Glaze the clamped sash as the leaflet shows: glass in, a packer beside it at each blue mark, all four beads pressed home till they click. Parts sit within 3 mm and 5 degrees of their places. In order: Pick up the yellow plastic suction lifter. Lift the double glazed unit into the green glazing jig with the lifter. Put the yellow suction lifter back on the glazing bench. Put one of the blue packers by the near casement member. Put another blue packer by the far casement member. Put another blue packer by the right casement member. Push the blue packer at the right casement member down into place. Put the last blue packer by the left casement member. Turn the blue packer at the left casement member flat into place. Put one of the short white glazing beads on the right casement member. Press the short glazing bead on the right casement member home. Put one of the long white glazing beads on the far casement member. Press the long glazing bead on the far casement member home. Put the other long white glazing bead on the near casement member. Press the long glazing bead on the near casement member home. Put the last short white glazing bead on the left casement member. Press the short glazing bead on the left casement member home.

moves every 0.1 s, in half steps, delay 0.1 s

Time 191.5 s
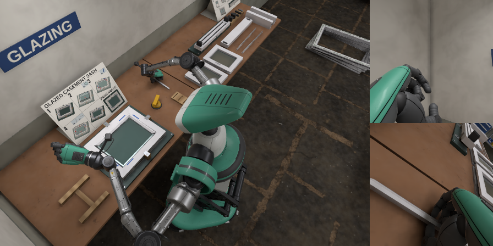C558 R462823537501600500564500577004t517532606i518561607m506543574r490540566l478539560e516733493 L383722355425540553561572532011t517471606i518435607m506456574r490460566l479461560e476737265

Rt500500499i500498499m500500499r500500499l501500499
Rt501504497i501495497m500500497r500500497l501500497
Rt501507496i501492496
Rm500500497r500500497l501500497
R500498500t501508497i502491496m500500497r500500497l501501497
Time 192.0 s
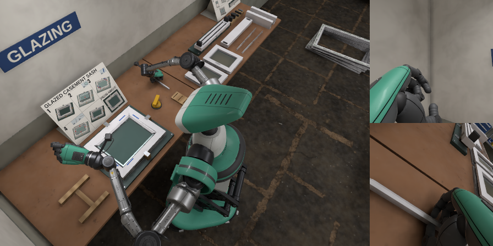C558 R462823537501600500564500577003t518533605i518560607m506543572r490540564l479539557e516733493 L383722355425540553561572532011t517471606i518435607m506456574r490460566l479461560e476737265

R500490500m500500497r500500497
R500474500m500500497r500500497l500500498
R501444496m500500497r500500497l500500498
R502414490
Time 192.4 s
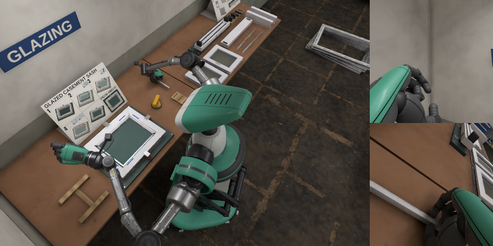C558 R462821537501600500564500577003t518534605i519559608m506543568r490540560l479540554e517732493 L383722355425540553561572532011t517471606i518435607m506456574r490460566l479461560e476737265

R502402480i501491495m500500497r500501498l500501498
R500406467
R499428443
R497450420m500501498r499501499l500501499
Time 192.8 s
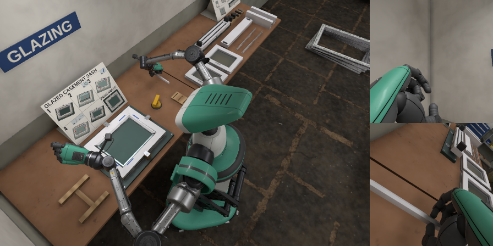C558 R462802533500600500564500577003t518534606i518560608m506543565r491541558l479540552e522722494 L383722355425540553561572532011t517471606i518435607m506456574r490460566l479461560e476737265

R496470405
R495482401
R496492407m500501500r500501499
R497496422
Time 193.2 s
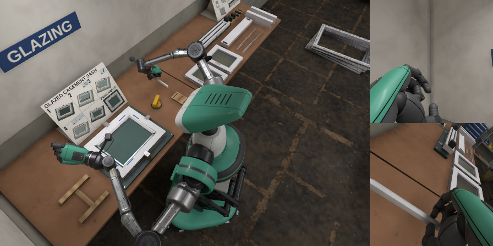C558 R461795514500600500564500577003t518534606i518559608m506544563r490541557l478541551e524716492 L383722355425540553561572532011t517471606i518435607m506456574r490460566l479461560e476737265

R497498440
R498498457
R500498478
R500500492
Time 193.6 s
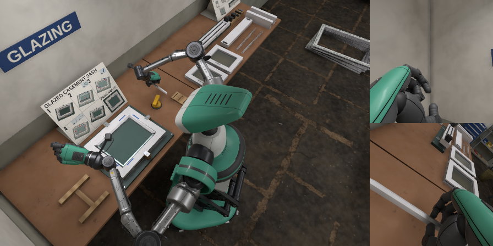C558 R461794501500600500564499577003t518534606i518559608m506545563r490542556l478541551e522713490 L383722355425540553561572532011t517471606i518435607m506456574r490460566l479461560e476737265

hold
hold
hold
hold
B498502498
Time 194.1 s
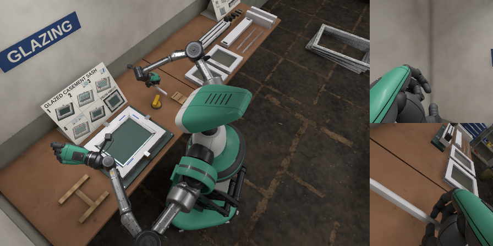C558 R460794500501600500564500577003t518534606i518559608m506545563r490542556l478541551e521713490 L383722355425540553561572532011t517471606i518435607m506456574r490460566l479461560e476737265

B492508489
B483516477
B475524465
B470529457
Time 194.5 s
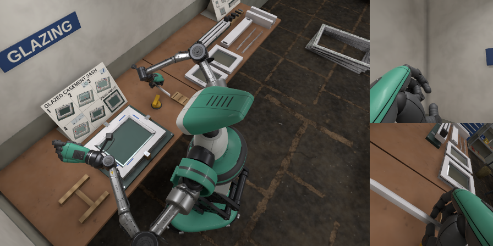C558 R469795499501600499567500574003t518534606i518559608m506545563r490542556l478541551e527713487 L384723357428540556563572529011t517471606i518435607m506456574r490460566l479461560e475737263

B467533452
B466534451
B468532454
B472527460
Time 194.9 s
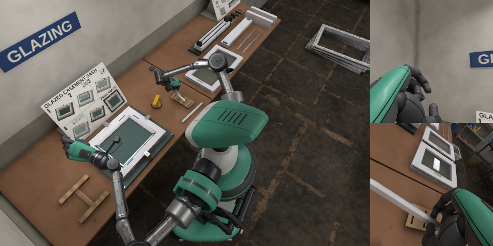C558 R495794490500600500577500564003t518534606i518559608m506545563r490542556l478541551e550713471 L392722361436540566566572521011t517471606i518435607m506456574r490460566l479461560e469737257

R500500502 B479520470
B488511482
hold
hold
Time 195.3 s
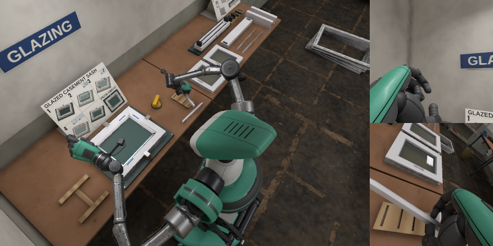C558 R509793484500600500581500558003t518534606i518559608m506545563r490542556l478541551e565713460 L397722363441539570567572516011t517471606i518435607m506456574r490460566l479461560e464737253

Rt500507497i502490494r500501499
hold
hold
B500500503
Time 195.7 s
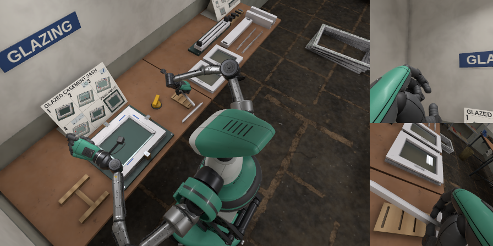C558 R509794485501600500581500558003t518534606i519559608m506545563r490543556l478541551e565713460 L396722364441540570567572516011t517471606i518435607m506456574r490460566l479461560e464737254

B500500512
B500500526
B500500541
B500500553
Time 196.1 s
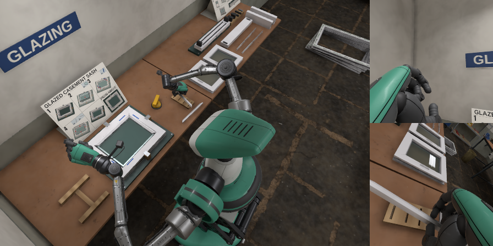C558 R501794482500600500578500562003t518534606i519559608m506545563r490543556l478541551e561713460 L395722356437540567566572519011t517471606i518435607m506456574r490460566l479461560e467737250

B500500563
B500500570
B500500574
B500500575
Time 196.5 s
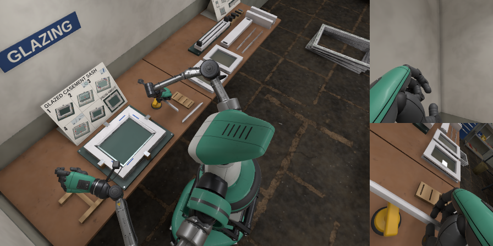C558 R476794468501600500565500576003t518534606i519559608m506545563r490543556l478541551e540713457 L395722324426540554562572531011t517471606i518435607m506456574r490460566l479461560e484737235

B500500572
B500500566
B500500557
B500500545
